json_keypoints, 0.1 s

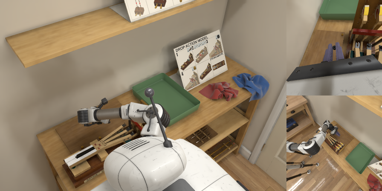R 792 -242 1015, 28 -72 -63, -93 -37 1, 11. Base. Camera -117 219 2093, 59 -44 -68, -59 -81 1
{"arm": {"points": [757.8, -155.1, 1091.3, 806.2, -235.9, 1015.3, 777.4, -247.4, 1015.6]}, "base": [0.0, 0.0, 0.000]}

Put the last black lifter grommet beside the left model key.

{"arm": {"points": [720.1, -173.1, 1099.7, 779.7, -245.4, 1023.5, 756.8, -259.3, 1023.5]}}
